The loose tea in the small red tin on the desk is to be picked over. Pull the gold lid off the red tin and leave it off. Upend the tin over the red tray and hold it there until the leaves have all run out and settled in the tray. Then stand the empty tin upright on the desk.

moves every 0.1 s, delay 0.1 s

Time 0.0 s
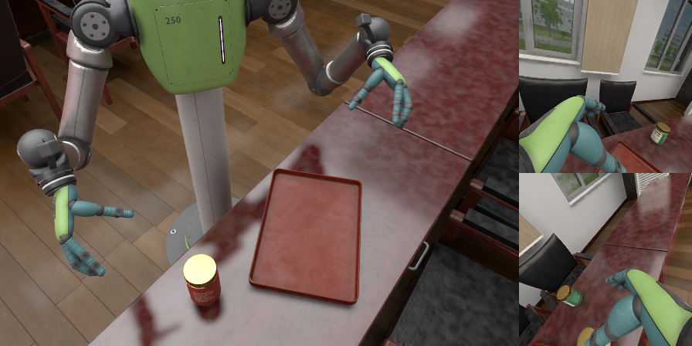C550 R430660342583555487469525409096t515488623i521606624m504606625r487607622l472604602e373688428 L566644419456560434429521567096t515512623i521394624m504394625r487393622l472396602e552691513

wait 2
Ri501500500r500489501l500498501
Ri502500500m501500500r500458494l502476507
Ri502500500m502500500r502437467l506446496
Rm502500500r503449447l507439468
Rr502477457l505461455
Rl501489465
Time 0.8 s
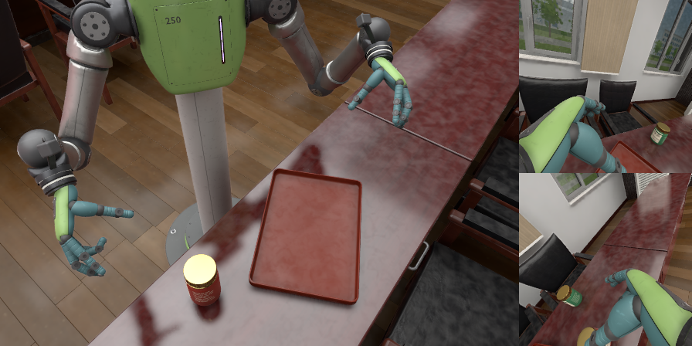C550 R430660342583555487468525409096t515488623i523605624m506606625r489543591l477550598e373688428 L566644419456560434429521567096t515512623i521394624m504394625r487393622l472396602e552691513

Rr500500496l500501484
Rr500500498l500501494
R502501501r500501495l501500497 L497503496
R505502502500500501500r500500498 L492509489500500501500
R509504503500500502500r500500498 L486516480500501502500
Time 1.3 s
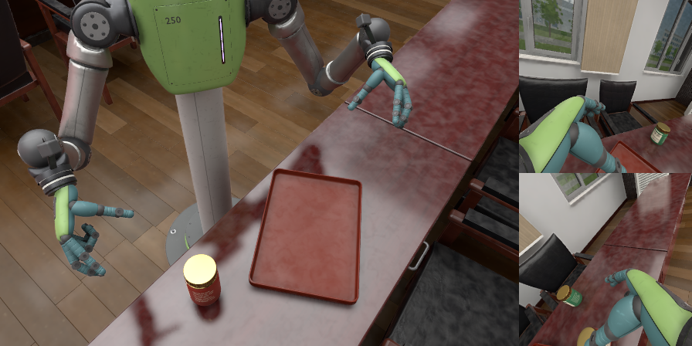C550 R430660343583555487468525409096t515488623i523606624m506606625r490540569l478539561e373688428 L566644419455560434429521567096t515512623i521394624m504394625r487393622l472396602e551691513

R513506504499499503500r500500499 L480523473499502503500
R518509506499498506500 L474527470499502503500
R522511507499498508500 L471528470499502504500
R523512508498498509500 L469528470499502505500
R522513508498498510500 L467529471499502505500
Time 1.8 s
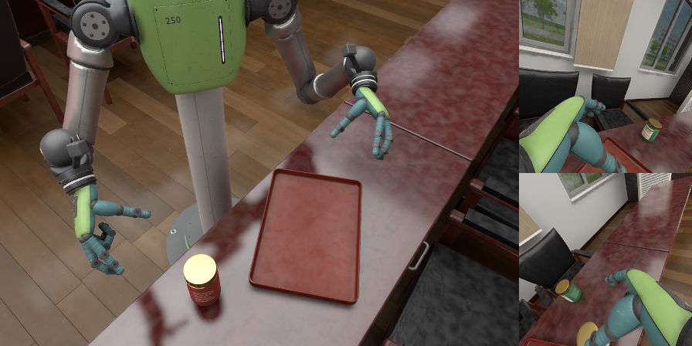C550 R438665345578562488468521408096t515488623i523606624m506606625r490540567l479539560e375689427 L554657404450557435430518569096t515512623i521394624m504394625r487393622l472396602e541697508

R520513507498498510500 L466528473498503505500
R519512506498498511500 L465529473498503506500e476507498
R518512505498498511500 L464528475499503506500e486503503
R517514505498498511500 L462529477499503507500e494501505
R516514505498498511500 L462529478498503507500e499500505
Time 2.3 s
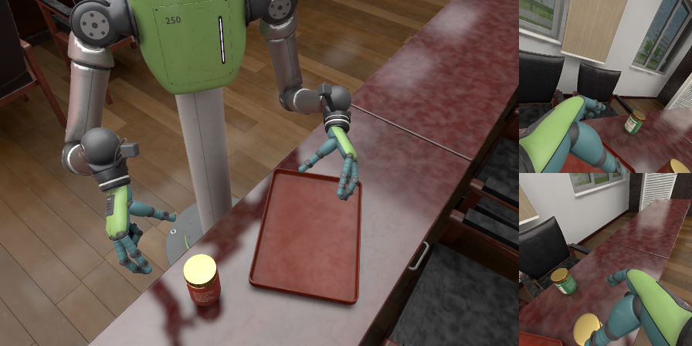C550 R449672349564576488469511406096t515488623i523606624m506606625r490540567l479539560e379689425 L535672389441550436432513573096t515512623i521394624m504394625r487393622l472396602e528701506

R516515505499498510500 L462529479498504507500e499500502
R515517505499498510500 L461529480498504507500e500500499
R514518504498498510500 L461528481498503507500e496501496
R512518504498498508500 L461529482499503507500e497501494
R510517503499499506500 L460530482499504507500e501500491
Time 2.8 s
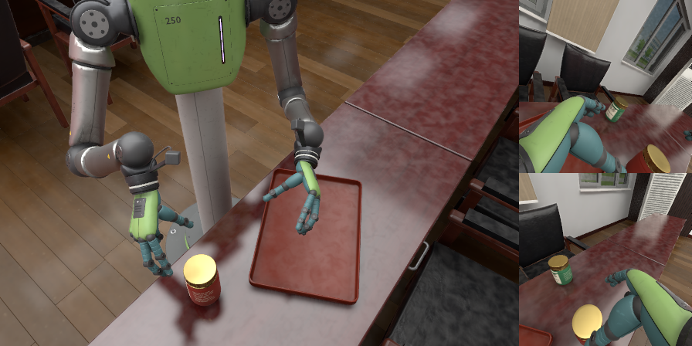C550 R457682352548587487471502404096t515488623i523606624m506606625r490540567l479539560e383689423 L513688378431539439436507577096t515512623i521394624m504394625r487393622l472396602e526701506

R507514503 L461530483498504507500e500500489
R505510502 L462531483498503507500e492502486
R502506501 L464531483499502505500e487502484
L467531483499502504500e487502483
L473527486e489501485
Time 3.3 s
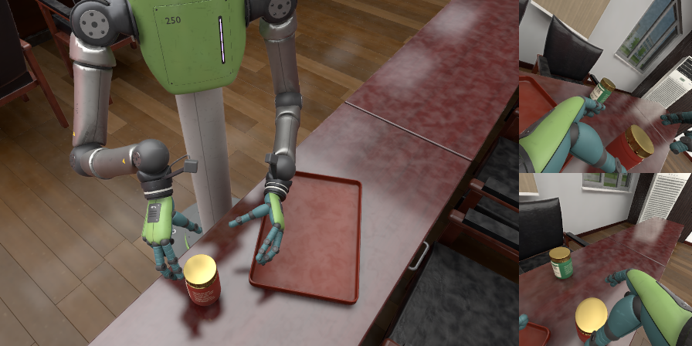C550 R460688353544589487472500404096t515488623i523606624m506606625r490540567l479539560e384690424 L491704368423528443441501581096t515512623i521394624m504394625r487393622l472396602e524702499

L481520490e491501488
L490511495e494500494
L497504498e496500497
hold
hold
